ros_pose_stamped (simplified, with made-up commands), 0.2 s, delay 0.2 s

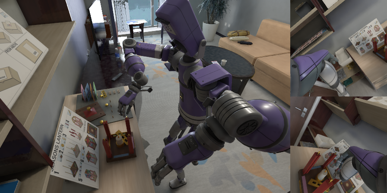R 406 36 246, 27 14 -95, 76 58 30, 17, tips 15 31 125, 24 63 125, 6 63 125, -10 40 66. L 300 500 463, 0 0 -100, -100 0 0, 96, tips 15 12 123, 21 -106 124, 4 -106 125, -13 -107 122. Base. Camera 414 689 893, -15 -76 -63, -97 23 -4
right_pose: {position: {x: 0.4060, y: 0.0358, z: 0.2455}, orientation: {x: 0.441, y: 0.884, z: 0.125, w: 0.089}}
right_gripper: {position: 0.0172}
right_thumb: {thumb_x: 0.0148, thumb_y: 0.0309, thumb_z: 0.1248}
right_index: {index_x: 0.0237, index_y: 0.0632, index_z: 0.1254}
right_middle: {middle_x: 0.0061, middle_y: 0.0631, middle_z: 0.1253}
right_ring: {ring_x: -0.0100, ring_y: 0.0402, ring_z: 0.0661}
left_pose: {position: {x: 0.3003, y: 0.5000, z: 0.4626}, orientation: {x: -0.707, y: 0.708, z: 0.000, w: 0.001}}
left_gripper: {position: 0.0960}
left_thumb: {thumb_x: 0.0150, thumb_y: 0.0120, thumb_z: 0.1231}
left_index: {index_x: 0.0211, index_y: -0.1057, index_z: 0.1242}
left_middle: {middle_x: 0.0040, middle_y: -0.1062, middle_z: 0.1253}
left_ring: {ring_x: -0.0125, ring_y: -0.1069, ring_z: 0.1215}
base: {forward: 0.0000, left: 0.0000, turn_left: 0.000}

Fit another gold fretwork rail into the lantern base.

right_pose: {position: {x: 0.4204, y: 0.0167, z: 0.2451}, orientation: {x: 0.333, y: 0.909, z: 0.221, w: 0.119}}
right_gripper: {position: 0.0174}
right_thumb: {thumb_x: 0.0148, thumb_y: 0.0307, thumb_z: 0.1248}
right_index: {index_x: 0.0242, index_y: 0.0634, index_z: 0.1255}
right_middle: {middle_x: 0.0066, middle_y: 0.0636, middle_z: 0.1253}
right_ring: {ring_x: -0.0100, ring_y: 0.0402, ring_z: 0.0662}
left_pose: {position: {x: 0.3003, y: 0.5000, z: 0.4626}, orientation: {x: -0.707, y: 0.707, z: 0.000, w: 0.002}}
